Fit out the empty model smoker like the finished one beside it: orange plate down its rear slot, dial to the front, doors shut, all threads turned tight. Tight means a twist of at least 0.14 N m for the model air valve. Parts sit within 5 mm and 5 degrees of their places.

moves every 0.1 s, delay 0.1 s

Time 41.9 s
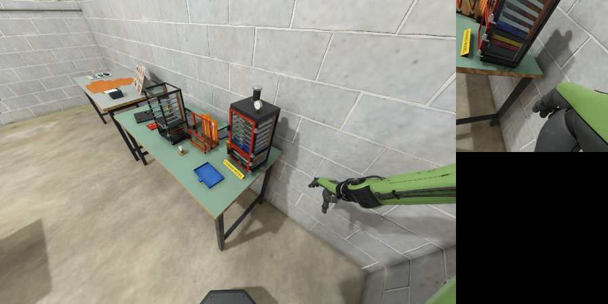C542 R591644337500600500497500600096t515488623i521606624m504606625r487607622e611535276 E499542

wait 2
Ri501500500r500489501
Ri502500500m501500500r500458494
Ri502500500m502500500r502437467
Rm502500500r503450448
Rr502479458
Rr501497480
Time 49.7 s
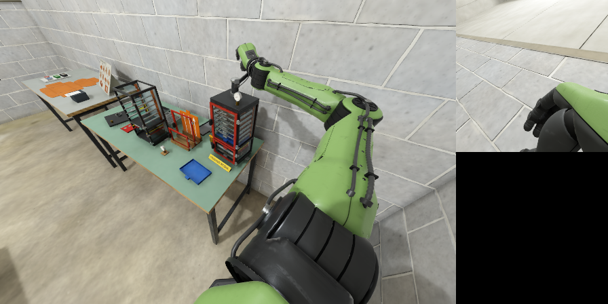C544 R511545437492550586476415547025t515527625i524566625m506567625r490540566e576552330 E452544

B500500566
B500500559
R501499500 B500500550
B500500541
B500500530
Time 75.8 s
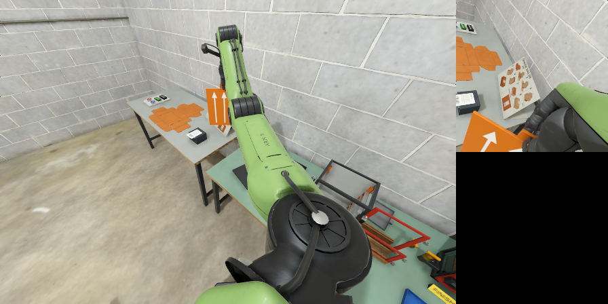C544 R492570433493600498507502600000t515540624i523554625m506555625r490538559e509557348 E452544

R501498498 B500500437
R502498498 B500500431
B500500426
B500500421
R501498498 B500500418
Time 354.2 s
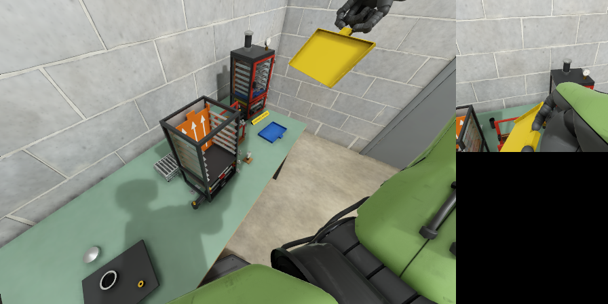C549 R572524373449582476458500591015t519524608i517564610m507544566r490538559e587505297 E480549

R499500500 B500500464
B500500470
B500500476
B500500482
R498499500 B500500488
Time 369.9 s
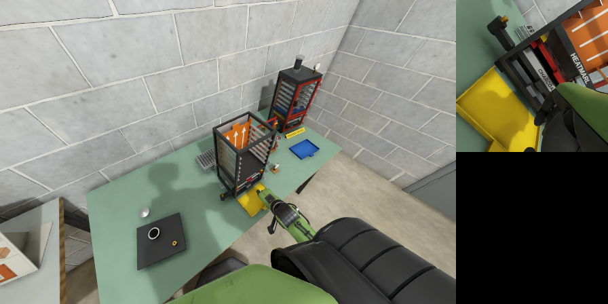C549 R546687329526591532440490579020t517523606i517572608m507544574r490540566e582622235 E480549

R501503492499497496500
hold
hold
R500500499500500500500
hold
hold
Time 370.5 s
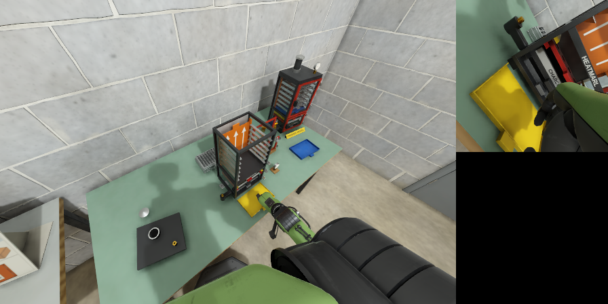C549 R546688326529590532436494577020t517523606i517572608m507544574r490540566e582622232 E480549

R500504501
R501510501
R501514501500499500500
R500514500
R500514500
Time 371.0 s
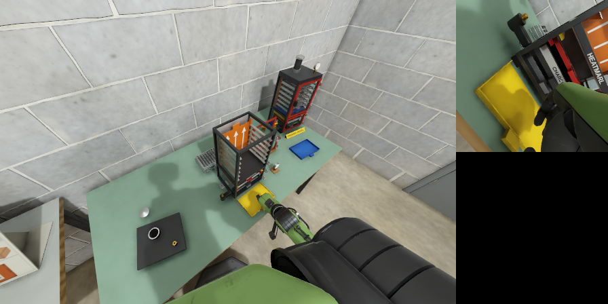C549 R546691326529590532436494576020t517523606i517572608m507544574r490540566e580623232 E480549

R499514500500500500500
R499514500
R499513499
R500508499
hold
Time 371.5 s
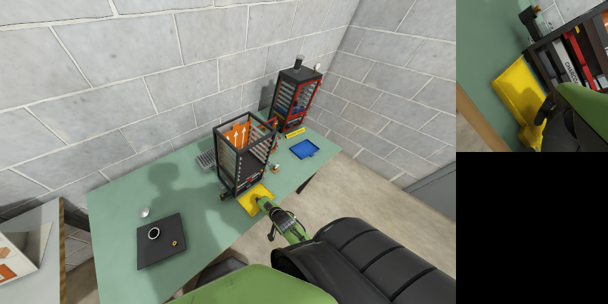C549 R546698326529590532436493576020t517523606i517572608m507544574r490540566e576626232 E480549

hold
hold
Rt501505500i500495500
hold
Ri500495500
Ri500495500
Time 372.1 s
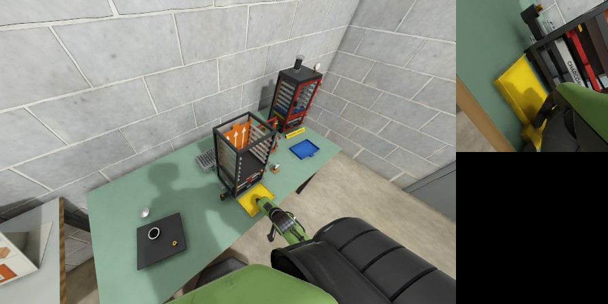C549 R546699326529590532436494576014t517527606i517567608m507544574r490540566e576626232 E480549

Rt500501500i501495500
Rt500501500i501495500
Rt500503500i501495500
Rt500504500i500501500
Rt500504500
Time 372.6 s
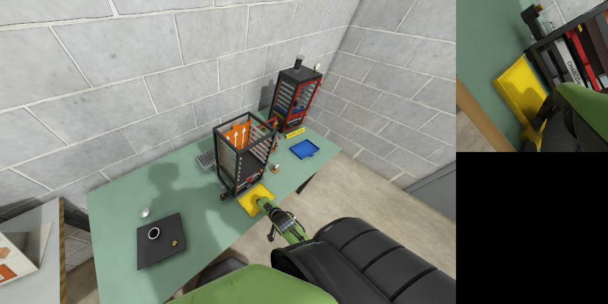C549 R546699326529590532436494576008t517530606i518561608m507544574r490540566e576626232 E480549

Rt501504498i501494497m500500499r500501499
Rt501510495i502487494m500500497r500500497
Rt502514492i503483491
Rt502515492m500500497r500500497
Rt502517491i503484491m500500497r500500497
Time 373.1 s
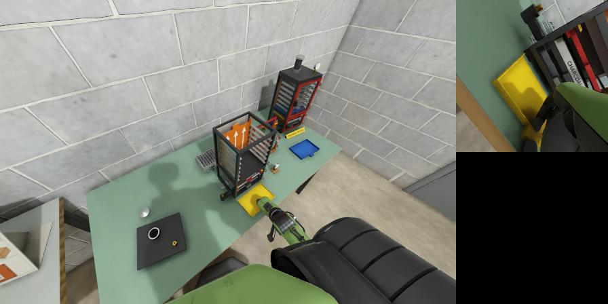C549 R546699326529590532436494576006t518531606i518560607m507544571r490540564e576626232 E480549

Ri503483491m500500497r500500497
Rm500500497r500500497
hold
Rm500500498r500498498
hold
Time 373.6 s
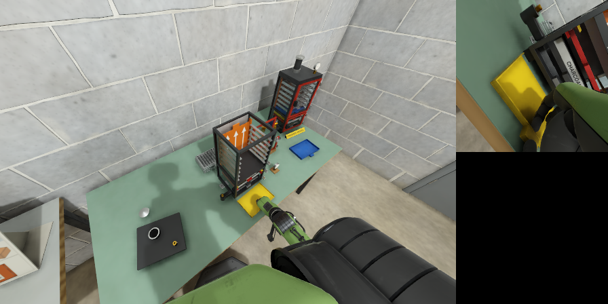C549 R546699326529590533436493576005t518532607i520560608m507544567r490540559e576626232 E480549

hold
Rr500499500
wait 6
R501491499
R502480499
R503470499
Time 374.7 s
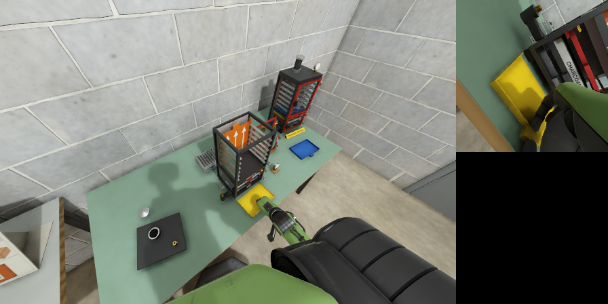C549 R546698326529590532436494576005t518532607i520560608m507544566r490538559e576625232 E480549

R504467498
R504465499500500501500
R504466500
R502466499
R501467498499500501500
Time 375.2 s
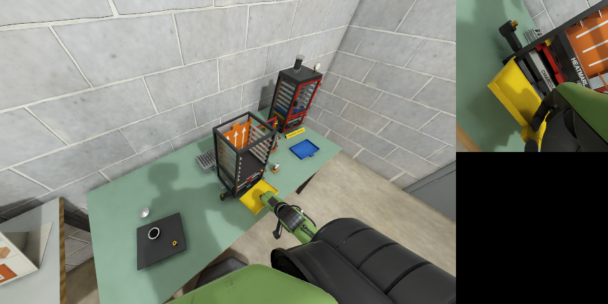C549 R548682325529590532436493576005t517532606i520560609m507544566r490538559e589617233 E480549

R499471496
R498478496
R498486498
hold
R499498500
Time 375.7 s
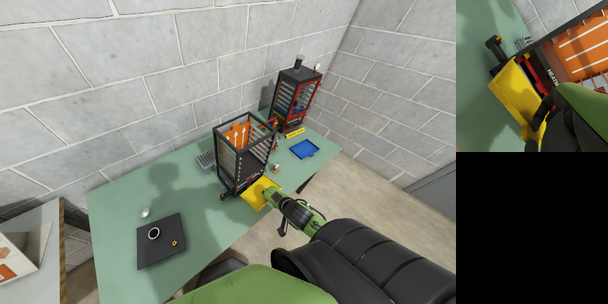C549 R548669323528591531436494576005t517532606i520561609m507544566r490538559e598608237 E480549

hold
hold
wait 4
R499500501
hold
hold
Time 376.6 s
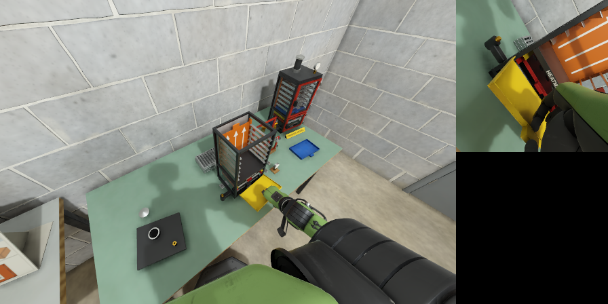C549 R548668324528591531436494576005t517532606i520561609m507544566r490538559e598608237 E480549

hold
B500500496
B500500486
B500500476
R501499500500500501500 B500500477
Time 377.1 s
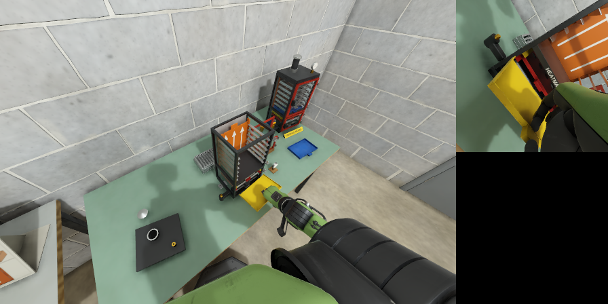C549 R548669324528591531436494576005t517532606i520561609m507544566r490538559e598609238 E480549

R500499500
hold
hold
hold
hold
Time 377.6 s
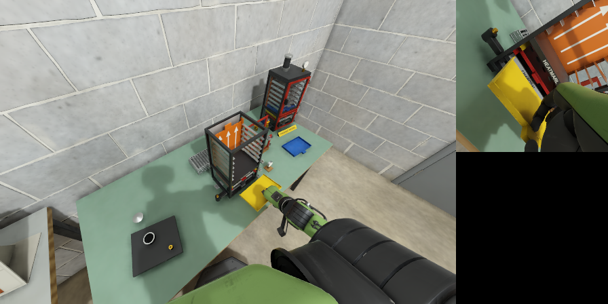C549 R548668324527591531436493576005t517532606i520561609m507544566r490538559e599608237 E480549

hold
R494499505503499502500
R488499510505498504500
R485498512506498505500
R486498511505499504500
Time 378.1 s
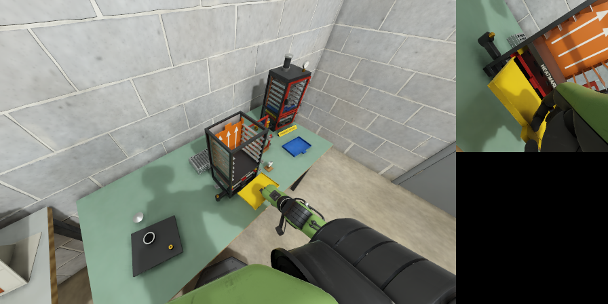C549 R545668326524591535435488575005t517532606i520561609m507544566r490538559e597610237 E480549

R491498507504499503500
R495499504
hold
hold
hold
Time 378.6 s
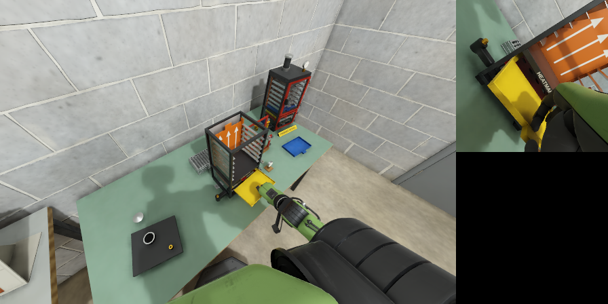C549 R542668329520590539434483573005t517532606i520561609m507544566r490538559e593614236 E480549

hold
R499500501501500501500
R498500502
R497500503
R497500503501501501500
R497501503
R498500503
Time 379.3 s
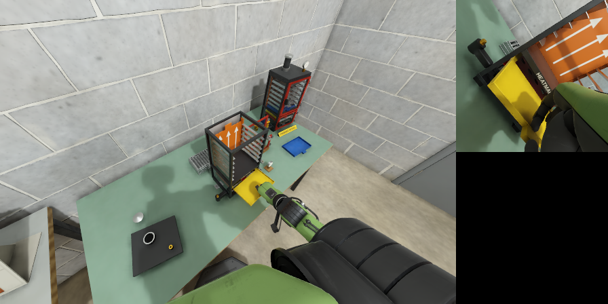C549 R541668330519590540435481574005t517532606i520561609m507544566r490538559e592615236 E480549

R500500503
R501500504501500500500
R500500504
R499500503
R497500503501501501500
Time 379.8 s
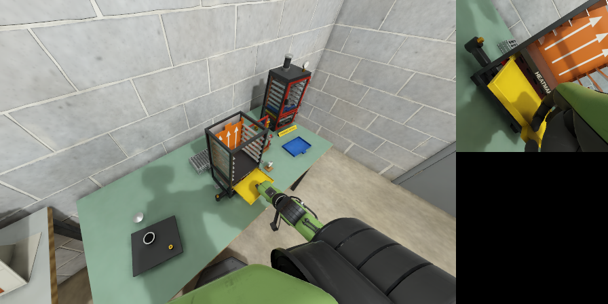C549 R541668332519589541435480573005t517532607i520561609m507544566r490538559e591616237 E480549

R496500503
R496500503
R497500503500501500500
R497500503
R497500503
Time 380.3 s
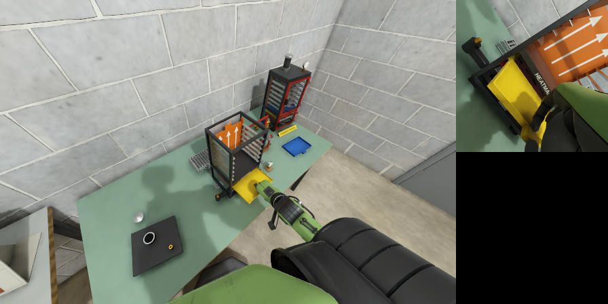C549 R539669333519589541436479574005t517532607i520561609m507544566r490538559e588618237 E480549

hold
R499499501
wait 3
R495499504500502500500
R490499508500503500500
R485499512500503500500
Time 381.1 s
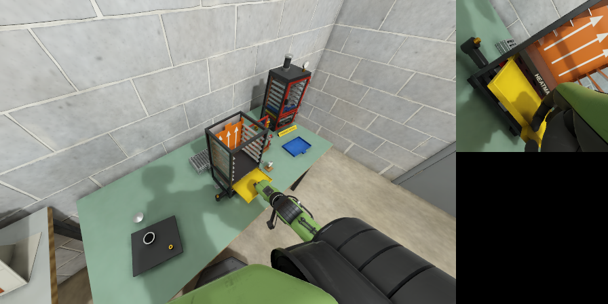C549 R538669333520589541437480575005t517532607i520561609m507544566r490538559e586620237 E480549

R485499514500503499500
R485499515
R486500515
R487500515501501500500
R488499514
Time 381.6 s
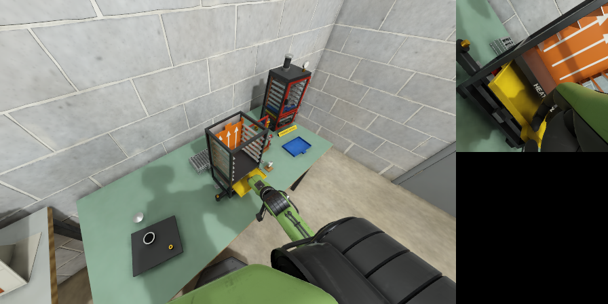C549 R531669340522589540440480577005t517532607i520560609m507544566r490538559e573629240 E480549

R492499509
hold
hold
hold
R500500500
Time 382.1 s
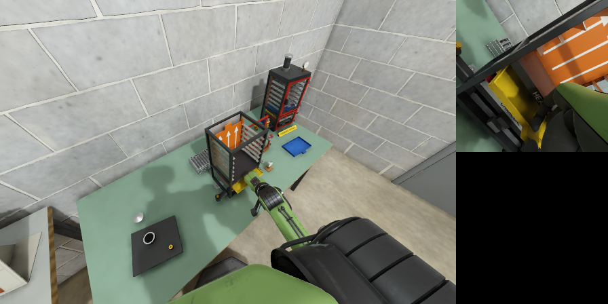C549 R528669344523589540440480578005t517532607i520560609m507544566r490538559e567631243 E480549

hold
R501500500500500499500t501508496i501491495
Rt499500500i500499500
Rt500498500i500501500
Rt500497501i500503500
Rt500496500i500504499
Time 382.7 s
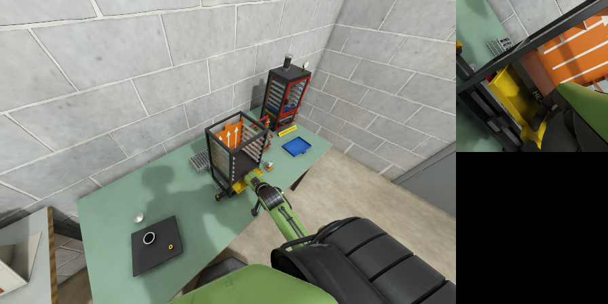C549 R528669344523589540440480577007t517531607i520561610m507544566r490538559e568631243 E480549

Rt500495499i499507499m500500502r500501502
Rt500498499i498506499m500500505r500501504
Ri498504499m500500506r500501505
R499500501t500501500m500500505r500501504
Ri498501499r500501503
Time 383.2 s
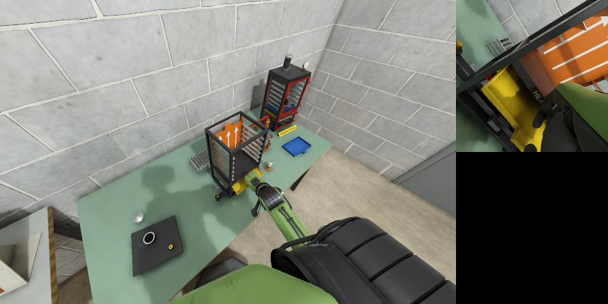C549 R528669344523588541440480577014t517527606i518567608m507544572r490539563e568631242 E480549

Rm500500502r500501502
hold
Ri499500500
R500496501
R500489501i499500501
R500488500i499499501
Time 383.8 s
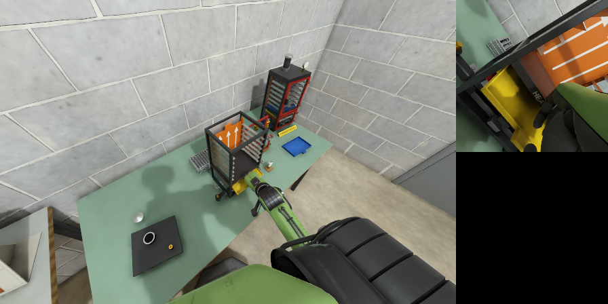C549 R528668344523588541440480577013t517527606i517567607m507544574r490540565e568631243 E480549

R500493499i500499500
hold
R500500500
hold
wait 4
R504501499502501504500t501505500i501495500
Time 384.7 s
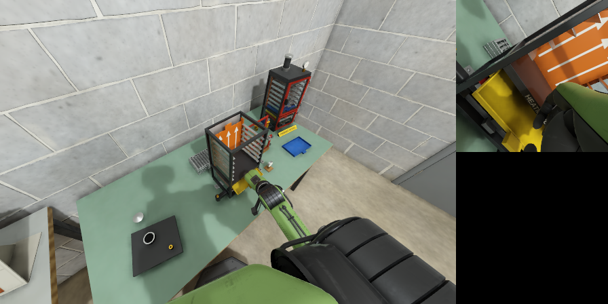C549 R528665344523588541440480578013t517527606i517566607m507544574r490540565e569631243 E480549

R509502497503502508500
R512503494504501511500i500495500
R512502492504500514500t500502500i500495500
R511501490503499516500
R508500488502498516500t500502500i501495500
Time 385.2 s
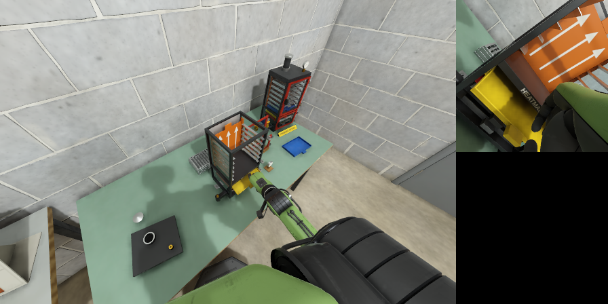C549 R531666342511589545445468577005t518532606i518560608m507544574r490540565e579625240 E480549

R506499487501497516500t500503500i501495500
R504499488500496515500t500503500i501495500
R502501495502497512500t500503500i500495500
R500504504504498509500t500503500
R499506510506498508500t500503500i500498500
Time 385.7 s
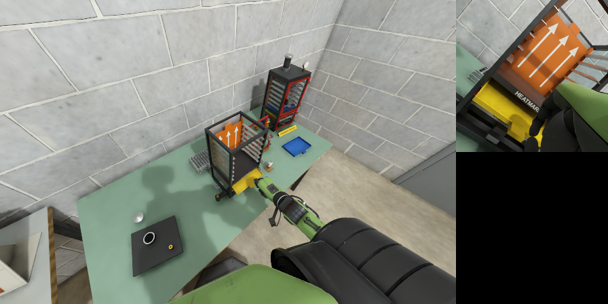C549 R533666337485587547452452574000t518536607i519553608m507544574r490540565e592615239 E480549

R499507511507498507500t500504500
R500506510508498507500t500504500
R500506509508498507500t500502499
R500505508507499507500t500502498i500497498m500500499r500500499
R500505507507499507500m500500497r500501498
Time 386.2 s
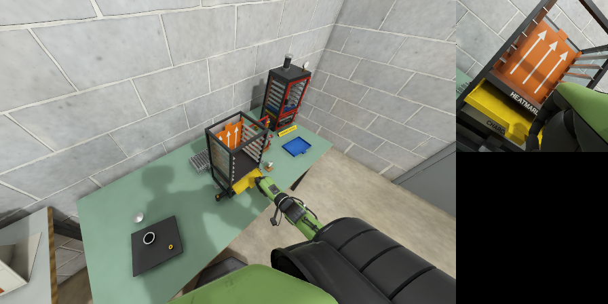C549 R533668342472578556457438565000t518540607i519552608m507544574r490540565e588619240 E480549

R500505505508499507500r500500497
R500505504508499507500m500500497r500500497
R500504503508499507500i500498499m500500497r500501498
R500503502508499507500r500501498
R500503500508499506500
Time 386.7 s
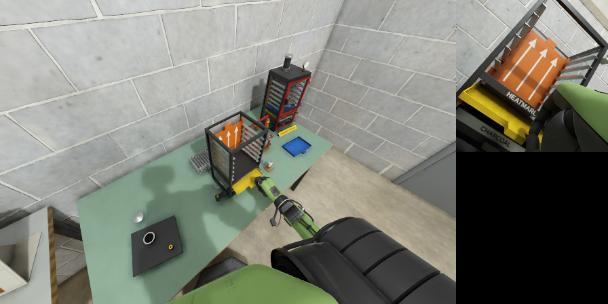C549 R532670345462566565464425555000t517539606i519551608m507544570r490541562e582623241 E480549

R500503499508499506500
R500502498507499507500
R500502497507499507500
R500501496508499507500
R500501495508499507500
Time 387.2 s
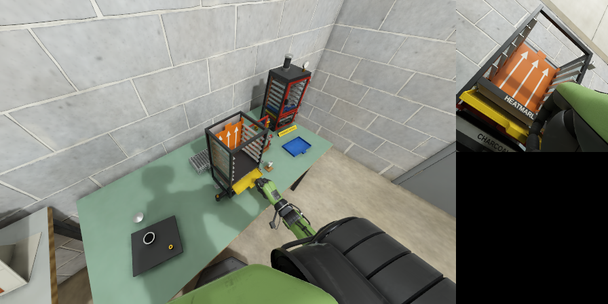C549 R532671345453551572473414544000t517539606i519551608m507544569r490541561e577627244 E480549

R499501494508499507500
R499501492508499506500
R499500491508499506500
R499500490508499506500
R499500492508499506500
